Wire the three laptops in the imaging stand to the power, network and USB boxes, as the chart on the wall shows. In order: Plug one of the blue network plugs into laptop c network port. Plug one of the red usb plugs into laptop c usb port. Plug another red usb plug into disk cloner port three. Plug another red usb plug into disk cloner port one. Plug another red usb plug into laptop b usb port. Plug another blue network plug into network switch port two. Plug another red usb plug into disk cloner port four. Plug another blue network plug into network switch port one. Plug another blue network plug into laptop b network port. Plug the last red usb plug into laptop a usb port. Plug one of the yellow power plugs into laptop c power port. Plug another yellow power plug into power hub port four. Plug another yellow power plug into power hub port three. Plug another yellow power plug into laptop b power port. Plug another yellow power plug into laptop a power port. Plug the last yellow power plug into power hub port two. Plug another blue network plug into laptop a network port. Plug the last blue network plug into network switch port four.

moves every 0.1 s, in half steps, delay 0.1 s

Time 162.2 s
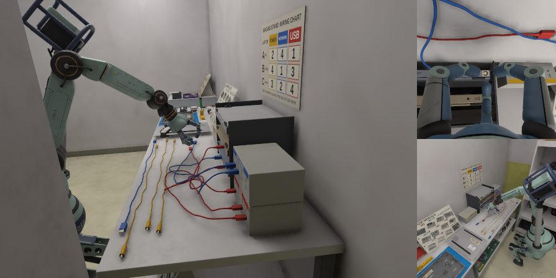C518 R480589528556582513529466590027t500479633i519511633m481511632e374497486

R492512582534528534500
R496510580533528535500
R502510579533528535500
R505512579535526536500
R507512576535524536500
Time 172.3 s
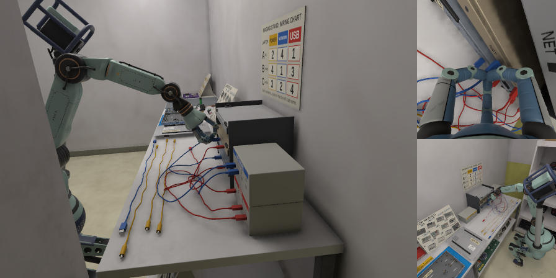C518 R501578492558582504542475413001t500492633i507504629m493506634e382501483

R517500501
R517502501
hold
hold
hold
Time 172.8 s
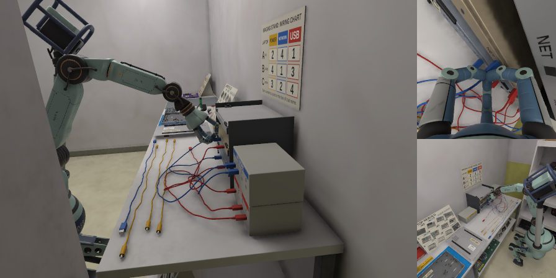C518 R502578492558582504541475413001t500492633i507503629m492506633e383502483

R497500500t500508495i497499498m510493492
R483496499t500501497i502501500m503497495
R463482498t500491499i508505502m493502498
R447468498499498502500t500487500i511506503m488504499
R452476520496486505500t500488501
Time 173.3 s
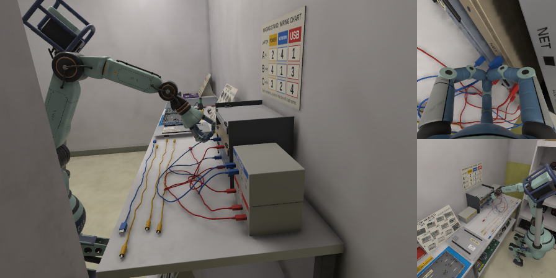C518 R497575492558581504542475413008t500488632i511506630m491506631e379499482

R465498546492472509500
R475516562490458512500
R478524567490448512500
R481528570491444511500i501501500
R482528568492442509500
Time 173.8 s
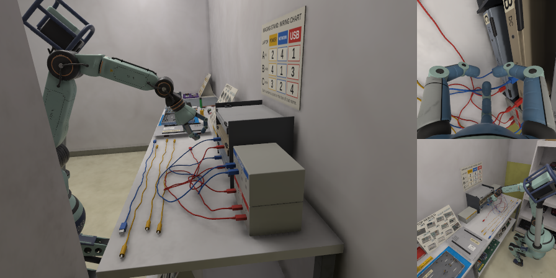C518 R488577506548587515571473435027t500479632i518510632m482511633e375498483

R482528568494442508500
R482528568495442506500
R482528568498442506500
R484528567500442503500
R484528567503442503500
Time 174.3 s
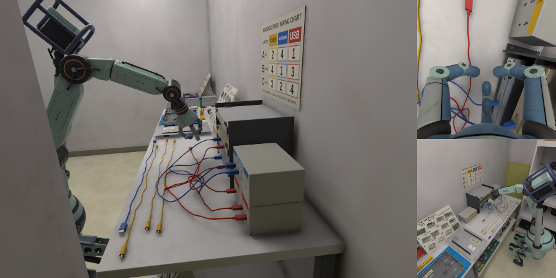C518 R482585525529590532595475482027t500479632i519511632m481511633e383501486

R482528566504442501500
R482530566507444498500
R483530564508446496500
R485530555510450498500
R487534547510456498500
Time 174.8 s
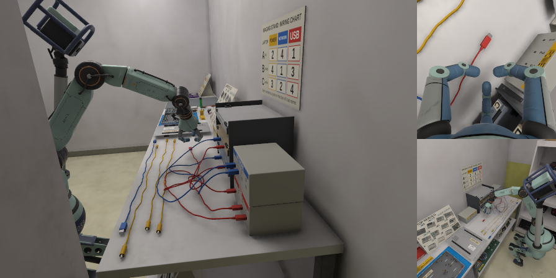C518 R477593543510588546591474531027t500479632i519511632m481511633e392507490

R491538536508466499500
R493540528506476502500
R497538516502488504500
R499532507501496506500
R499518502
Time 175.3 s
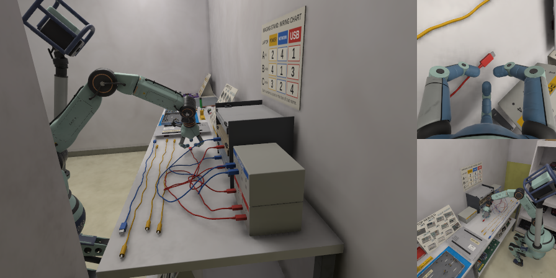C518 R475603551497586551582473550027t500479632i519511632m481511633e400515494

R500506500
hold
hold
R500502500t500505500i496498500m504497500
R497504503497498500500
R496508505497494500500t500505500i496498500m504497500
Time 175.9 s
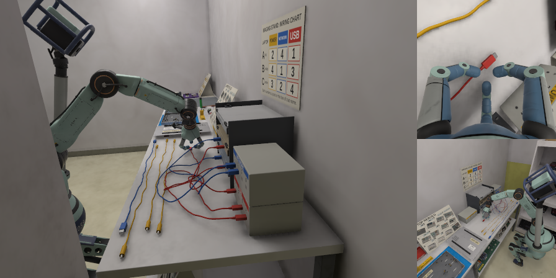C518 R475605551496586551582474551023t500481633i517510632m483510633e401516494

R496508505500494500500t500500499i499499500m501499500
R496508505500494500500t500502499i496498498m504498498
R496508505t500500499i499499499m502499499
R496508505498496499500t500503499i496497497m505498497
R497510503t500499501i501500501m499501501
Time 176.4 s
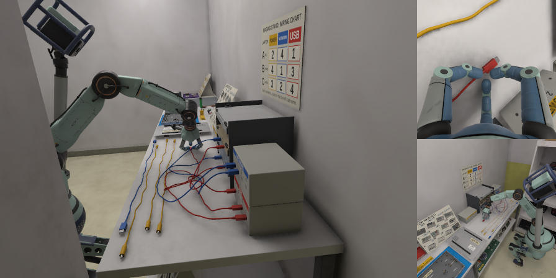C518 R473607552494587550580475555015t500484631i513508631m487507631e402517495

R499510502t500501500i498499499m502499499
R500510500t500499501i502501502m498501502
R500510500t500502499i498499499m502499499
R500510500t500504498i495497497m505497497
R500508500t500500501i500500501m499500501
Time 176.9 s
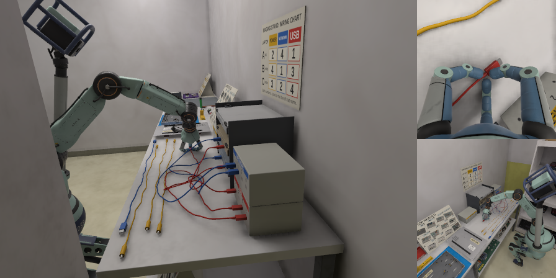C518 R473610553493587549579474556012t500485631i512507631m489507631e403518496

hold
Rt500497503i503502503
Rm498501501
Rt500497502m498501501
R500506500t500504501i496498500m503498501
R500508500
R500510500t500504501i496497500m504498501
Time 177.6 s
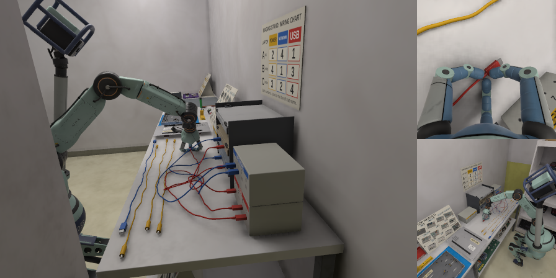C518 R473610553493587549579474556011t500487632i512507633m489507632e403518496

Rt500499500i495497500m504497500
Rm505497500
Rm500500499
R500506500
R500500500i494497499
R500490500
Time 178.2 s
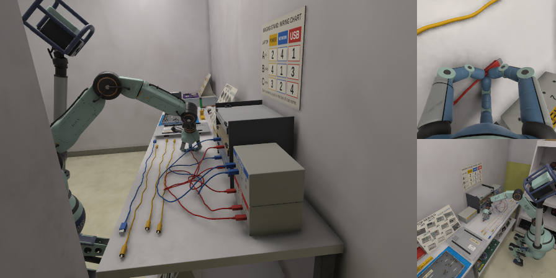C518 R473609553494587549579474556007t500488633i511506633m492505633e403518496

R500478500t500503499i496498497m504498498
R498470499t500505497i496498495m507496495
R500468497i498499496m506496496
R501474496t500504498i498499499m504496498
R501488498i498500499m503495498
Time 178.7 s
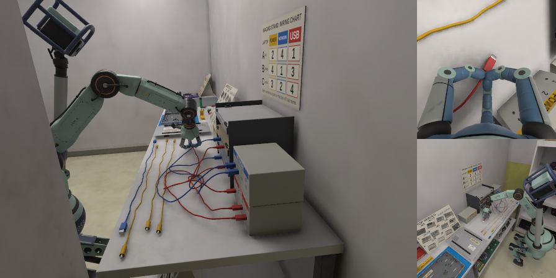C518 R473604552494587549579474556002t500488633i506503631m494506632e401516495

Rm503496498
hold
hold
R500512500
R500526500
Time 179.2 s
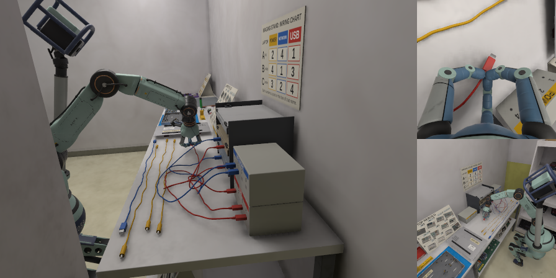C518 R473602552493587549579474556002t500489633i507503631m494506632e401516495

R500530500
R498526499
hold
R500504500t500503498i496499498m505497497
Rt500504501i497500502m503498501
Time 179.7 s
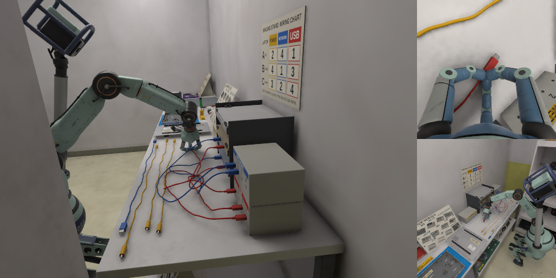C518 R473608552493587549579474556000t500491632i507503631m494504632e403517496

hold
Rt500505500i497499501
Rt500504497i496498497m505497496
Rt500506495i493496494m508495493
Rt500503496i495498496m505496495
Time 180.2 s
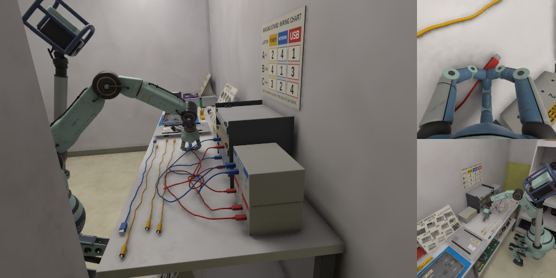C518 R473608552493587549579474556000t500492634i507503634m494504635e403517496

Rt500495498i503503498m496501497
Rt500488501i510507500m489506499
Rt500488500i512508500m488507499
Rt500491500
hold
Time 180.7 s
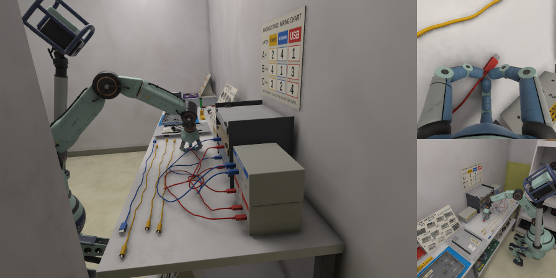C518 R473608552493587549579474556017t500482634i513508632m487508632e403517496

hold
hold
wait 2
R500498500
R500494500
R500488500
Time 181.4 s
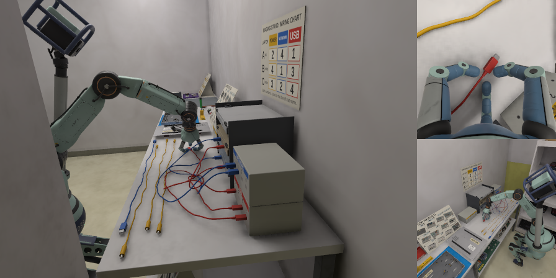C518 R473608552493587549579474556027t500478633i519511632m482511632e403517496

R500484500
R500482500
R500482500
R500488500
hold
